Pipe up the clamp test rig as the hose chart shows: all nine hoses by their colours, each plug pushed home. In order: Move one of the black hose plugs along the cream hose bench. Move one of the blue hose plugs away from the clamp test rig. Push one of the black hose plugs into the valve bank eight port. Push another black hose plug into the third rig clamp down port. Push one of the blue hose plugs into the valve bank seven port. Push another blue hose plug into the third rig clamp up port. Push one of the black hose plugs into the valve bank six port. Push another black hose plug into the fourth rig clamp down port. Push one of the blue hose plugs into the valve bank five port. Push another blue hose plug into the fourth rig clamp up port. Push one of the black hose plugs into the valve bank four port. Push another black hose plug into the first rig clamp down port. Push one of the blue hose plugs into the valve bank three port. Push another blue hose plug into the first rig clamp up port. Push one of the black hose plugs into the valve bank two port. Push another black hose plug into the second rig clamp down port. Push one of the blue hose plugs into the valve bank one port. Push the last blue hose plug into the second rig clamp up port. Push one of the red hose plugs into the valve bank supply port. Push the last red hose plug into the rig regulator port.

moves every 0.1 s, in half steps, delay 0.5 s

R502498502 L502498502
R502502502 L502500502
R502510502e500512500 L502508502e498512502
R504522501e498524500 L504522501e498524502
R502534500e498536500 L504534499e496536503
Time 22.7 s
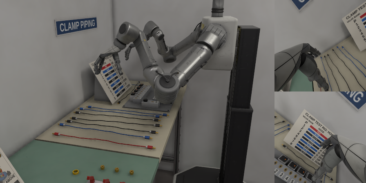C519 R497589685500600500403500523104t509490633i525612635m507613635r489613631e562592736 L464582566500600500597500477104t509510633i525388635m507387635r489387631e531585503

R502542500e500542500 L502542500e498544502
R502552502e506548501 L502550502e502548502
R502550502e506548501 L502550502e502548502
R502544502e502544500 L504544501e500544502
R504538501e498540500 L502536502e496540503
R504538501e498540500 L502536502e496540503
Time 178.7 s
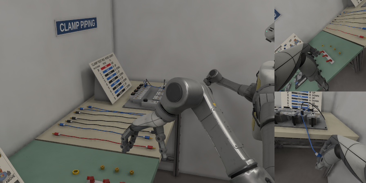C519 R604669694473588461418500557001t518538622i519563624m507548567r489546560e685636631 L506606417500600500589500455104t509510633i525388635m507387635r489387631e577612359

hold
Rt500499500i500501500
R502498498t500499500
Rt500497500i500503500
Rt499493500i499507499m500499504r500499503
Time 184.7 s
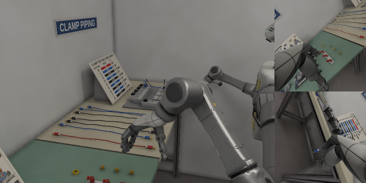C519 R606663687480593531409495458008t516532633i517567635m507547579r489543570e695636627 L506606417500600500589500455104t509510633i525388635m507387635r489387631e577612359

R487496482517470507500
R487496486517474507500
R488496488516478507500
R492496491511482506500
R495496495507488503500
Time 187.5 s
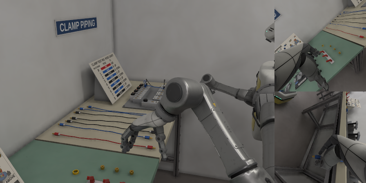C519 R591676685459579546439515422011t515531635i517570635m507547580r489543571e684642627 L506606417500600500589500455104t509510633i525388635m507387635r489387631e577612359

Rt500503500i500496500
Rt501504500i501496500
Rt500501500i500499500
Rt501514495i502487495m500500498r500500498
Rt503527488i505474488m500500496r500500497
Rt504536482i507466482r500500497
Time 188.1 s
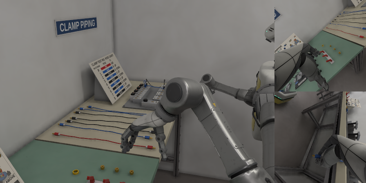C519 R591676685459579546439515422003t516537635i517566635m507547580r489543571e684642627 L506606417500600500589500455104t509510633i525388635m507387635r489387631e577612359

Rt504535482m500500497r500500497
Rt504534482m500500497r500500497
R502494500498500500500t504534483i507466482m500500497r500500497
R508470497499502506500t504534483m500500497r500501497
R513440496498502513500t504534483m500500497r500501497
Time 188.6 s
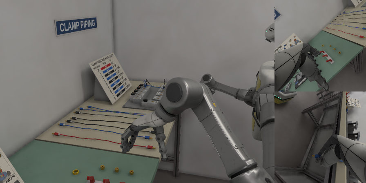C519 R591676685459579546439515422000t517540634i517563635m507547578r489544569e684642627 L506606417500600500589500455104t509510633i525388635m507387635r489387631e577612359

R519416493499502516500t504534483m500500497r500501497
R519400493497502519500t504534483m500500497r500501497e524490500
R516392485497506519500t504534483m500500497e522490500
R506390477499510516500t504534483m500501497r500501498e523486502
R493392463500516510500t504534483r500501499e519482505
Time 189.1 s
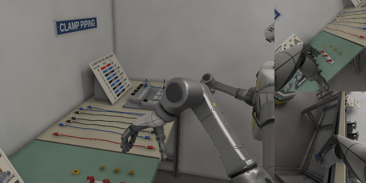C519 R591672685458578546438512422000t517541634i517563635m507547573r489544564e687641627 L506606417500600500589500455104t509510633i525388635m507387635r489387631e577612359

R480396453499522506500t504534483
R464402447499526504500t504534483r500501500
R450412448499526504500t504534483
R426428462500522502500t504534483
R407446480500516502500t504534483
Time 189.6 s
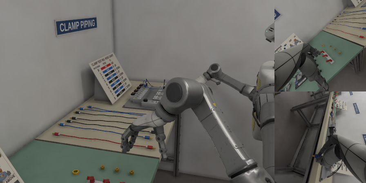C519 R594648682449572547434503425000t517541634i517563635m507548569r489546561e693638627 L506606417500600500589500455104t509510633i525388635m507387635r489387631e577612359

R394470498t504534483e404480533
R392488511500502502500t504534483e394492522
R389500517t504534483e393496513
R393506517502498502500t504534483e397498506
R411528513t504534483
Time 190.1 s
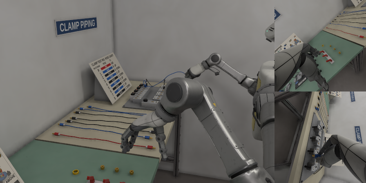C519 R580623670460571559418501443000t517541634i517563635m507548568r489547560e686627635 L506606417500600500589500455104t509510633i525388635m507387635r489387631e577612359

R435548509t504534483
R467554506t504534483
R490550502t504534483
R502534500t504534483
R502516500t504535482
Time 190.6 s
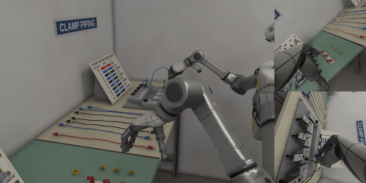C519 R552622673461570560417501445000t517541634i517563635m507548568r489547560e660625639 L506606417500600500589500455104t509510633i525388635m507387635r489387631e577612359

Rt504535482
Rt504535482
R502498500500500502500t504535482
Rt504535482
Rt504535482
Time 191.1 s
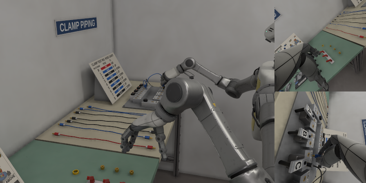C519 R545633674461570560417500445000t517541634i517563635m507548568r489547560e657630636 L506606417500600500589500455104t509510633i525388635m507387635r489387631e577612359

R502500500t504535482
R502506500500502500500t504535482
R502514498498504502500t504535482
R502514498t504535482
R502514500t504535482
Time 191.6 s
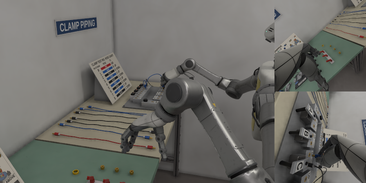C519 R545633674460570560417500445000t517541634i517563635m507548568r489547560e658630636 L506606417500600500589500455104t509510633i525388635m507387635r489387631e577612359

R502512502t504535482
R502510500t504535482
R502506500t504535482
Rt504535482
R502502500t504535482
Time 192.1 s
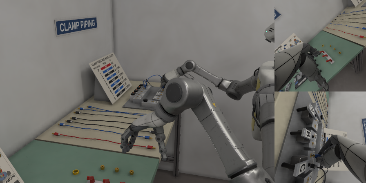C519 R545636674460569560416499446000t517541634i517563635m507548568r489547560e658632635 L506606417500600500589500455104t509510633i525388635m507387635r489387631e577612359

R502502500t504535482
Rt504535482
Rt504535482
Rt504535482
R502506500t504535482
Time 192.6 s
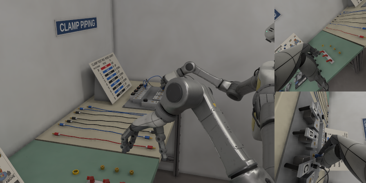C519 R545638674460569560416499446000t517541634i517563635m507548568r489547560e659633634 L506606417500600500589500455104t509510633i525388635m507387635r489387631e577612359

R502512500t504535482
R500518502t504535482
R500520502t504535482
R500524502t504535482
R500526502t504535482
Rt504535482
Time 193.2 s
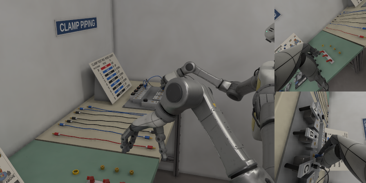C519 R545639674460569560416499446000t517541634i517563635m507548568r489547560e659634634 L506606417500600500589500455104t509510633i525388635m507387635r489387631e577612359

Rt504535482
Rt504535482
Rt504535482
R500510502t504535482
R502502502t504535482
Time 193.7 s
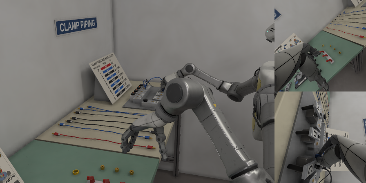C519 R545640674460569561416498446000t517541634i517563635m507548568r489547560e659635633 L506606417500600500589500455104t509510633i525388635m507387635r489387631e577612359

R502498500t504535482
R502494500t504535482
R502494500t504535482
R502494500t504535482
Rt504535482
Rt504535482
Rt504534483
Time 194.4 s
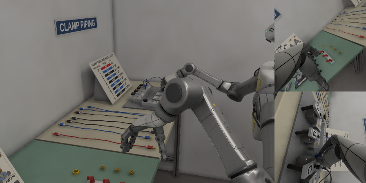C519 R545640674461569560416499446000t517541634i517563635m507548568r489547560e659634634 L506606417500600500589500455104t509510633i525388635m507387635r489387631e577612359

R502498500t503525489i505475488m500500502r500499502
R502502500t500506497i501493497m500499508r500497507
Rt498492500i499506500m500499506r500499508
Rt498490501i499507501m499499509r500499506
Rt498489501i499508501r500499505
Rt499495501i500504501m500499504
R503496495i500501500m500500502
R513480481i500499500
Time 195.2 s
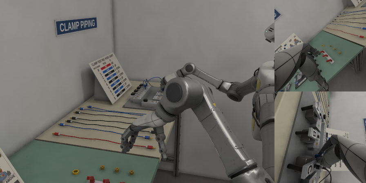C519 R545640674460569560416499446001t517539633i517565635m507547574r489544566e659634634 L506606417500600500589500455104t509510633i525388635m507387635r489387631e577612359

R523460468
R530436460t500501500
R529420456
R518412454497498496500
R505412448494496491500
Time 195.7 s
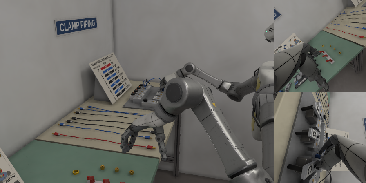C519 R546639673460569560416499446013t515530635i517571636m507547580r489543571e660634634 L506606417500600500589500455104t509510633i525388635m507387635r489387631e577612359

R488432433491490481500
R473456415485486474500
R465474407483484471500e407460504
R463484403483484471500
R461490405483482471500
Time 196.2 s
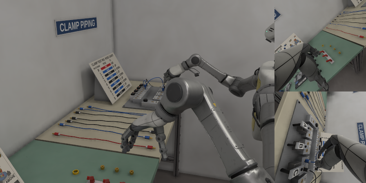C519 R551619661462571559416500445012t515531635i517571636m507547580r489543571e661625639 L506606417500600500589500455104t509510633i525388635m507387635r489387631e577612359

R463492407483482471500
R463494407483482473500
R463498405481482475500
R463500405479480475500
R463502407479480475500
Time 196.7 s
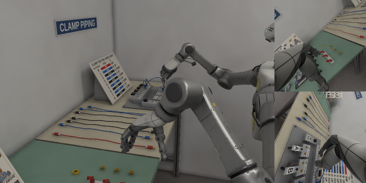C519 R542613637474586544427512433012t515531635i517571636m507547580r489543571e640614640 L506606417500600500589500455104t509510633i525388635m507387635r489387631e577612359

R464512409480480477500e427482464
R464524409478482477500
R467538414478482479500
R468554418479482483500
R471566426481484485500
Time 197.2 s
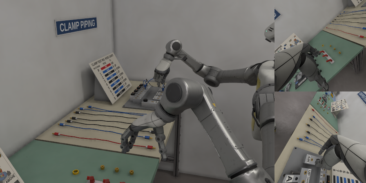C519 R533614611491596525443516419012t515531635i517571636m507547580r489543571e616609632 L506606417500600500589500455104t509510633i525388635m507387635r489387631e578612359

R474572431481486487500
R477570439484486489500
R481564447486488490500
R485550458488492492500
R489534470491494495500
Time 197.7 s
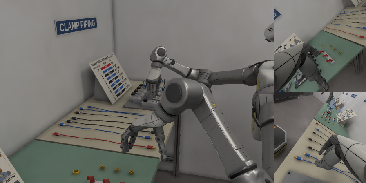C519 R524626588507600507460509409012t515531635i517571636m507547580r489543571e601611620 L506606417500600500589500455104t509510633i525388635m507387635r489387631e578612359

R495518483495496497500
R501508492
hold
hold
hold
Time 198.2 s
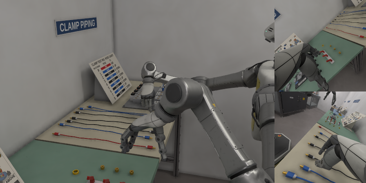C519 R519640575516599496469501405012t515531635i517571636m507547580r489543571e595617611 L506606417500600500589500455104t509510633i525388635m507387635r489387631e578612359

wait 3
R505496503
hold
R502498502
hold
R502500500t501503500i500497500
R502512500498496502500t501506500i500494500
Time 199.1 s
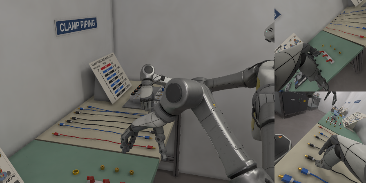C519 R518642573517598495470501405012t515531635i517571636m507547580r489543571e593618609 L506606417500600500589500455104t509510633i525388635m507387635r489387631e578612359

R500524500498492502500i500494500
R500530500500492500500
R500528500t501508498i501492498m500500499r500500499
R502524500500498500500t500501500i500498500r501500500e498512488
R504516499t500504499i501496499r500500499e500514490
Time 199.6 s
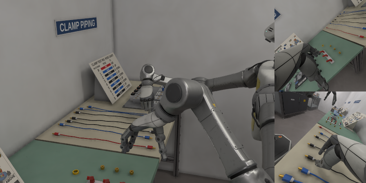C519 R518643573516599495471500404008t516533635i517568636m507547580r489543571e593619609 L506606417500600500589500455104t509510633i525388635m507387635r489387631e578612359

R516508497t500508497i501491497m500500497r500500497
R532502495t500499500i500501500m500500501r500500501
R545498490
R554498486t499495502i499506502r500500502
R560498485498502500500t500498501i500503501
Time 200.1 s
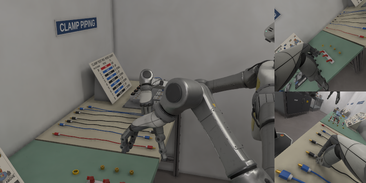C519 R518650573517598495475500403000t517539634i517561635m507547580r490543571e593621607 L506606417500600500589500455104t509510633i525388635m507387635r489387631e578612359

R564500483i500501500
R566500482500502498500
R566498484500502498500
R558498486498502498500
R549500487498502498500e529524503
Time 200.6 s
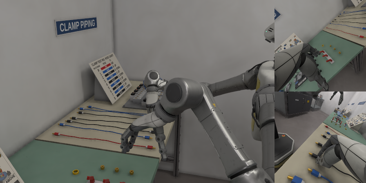C519 R529650570516599496474500403001t516538635i517563636m507547581r489543571e602629611 L506606417500600500589500455104t509510633i525388635m507387635r489387631e577612359

R537500492e520520499
R527500493
R516498497
R508498499
hold
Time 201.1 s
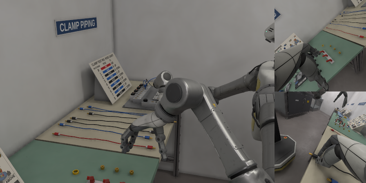C519 R544650566516599495472500404001t516538635i517563635m507547581r489543571e613636615 L506606417500600500589500455104t509510633i525388635m507387635r489387631e577612359

hold
hold
R500498500506502487500t499497500i499503500e483476505
R498500500509504472500t499494500i499506500e467454510
R500502498512506465500t499493500i499507500e461448509
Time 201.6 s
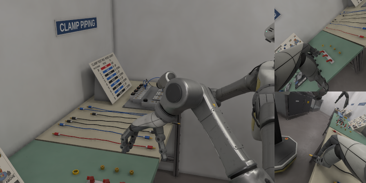C519 R548650565516599495472500404001t516538635i517563635m507547581r489543571e615638615 L506606417500600500589500455104t509510633i525388635m507387635r489387631e577612359

R504506497513504467500e462452505
R505508495513504467500e464456500
R505510495511504468500e463458496
R504508497511504468500e464460494
R502504500509504472500e466464492
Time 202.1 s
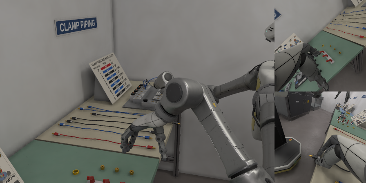C519 R548651564532595500471510405008t516533635i517568635m507547581r489543571e610631617 L506607417500600500589500455104t509510633i525388635m507387635r489387631e578612359

R502502500507504483500e477472494
R504500499503502491500
R504500499
R502500500500500500500
hold
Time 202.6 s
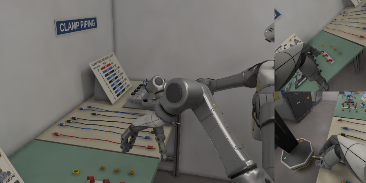C519 R549653564559581508473528408011t515531635i516570635m507547581r489543571e601620616 L506606417500600500589500455104t509510633i525388635m507387635r489387631e577612359

hold
R502500500501498504500t501503500i500499500e499488506
R504500499501498506500t501506500i500496500e500482510
R502500502501498504500t501506500
Rt501505500i500496500
Rt501505500i501496500
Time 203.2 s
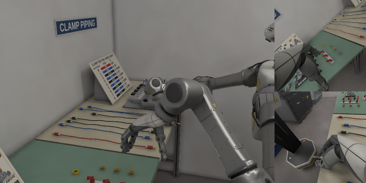C519 R550653564562578508474531408011t515531635i516570635m507547581r489543571e600618616 L506606417500600500589500455104t509510633i525388635m507387635r489387631e578612359

Rt501505500i501496500
Rt500501500i500499500
Rt501514495i502486495m500500498r500500499
Rt503527488i505473488m500500496r500500497
Rt505536481i507465481
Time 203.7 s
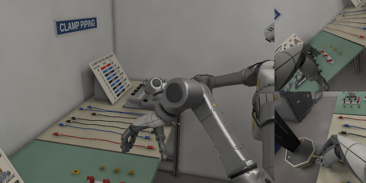C519 R549653564560580510474530408003t516537635i517566635m507547581r489543571e600616617 L506606417500600500589500455104t509510633i525388635m507387635r489387631e578612359

Rt503528487i505472487m500500496r500500497
Rt502519492i504479491m500500497r500500497
R504494501500500502500t501514495i503484494m500500497r500500497
R506476501500498510500t501514495m500500497r500500497
R506456501497494519500t501515495m500500497r500501497
